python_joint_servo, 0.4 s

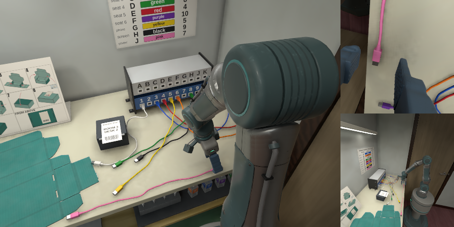R joints 1 5 138 -27 36 107, 381 -74 47, 6 -27 -96, 100 8 4, 57. Torso joints 35. Base. Camera -94 175 724, 73 -15 -67, -22 -97 -2
arm.servo_j([0.019, 0.094, 2.402, -0.476, 0.631, 1.867])
arm.gripper.move(0.057)
torso.move(0.035)
base.move(0.000, 0.000, 0.000)

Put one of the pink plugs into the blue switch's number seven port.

arm.servo_j([0.025, 0.172, 2.416, -0.547, 0.545, 1.956])
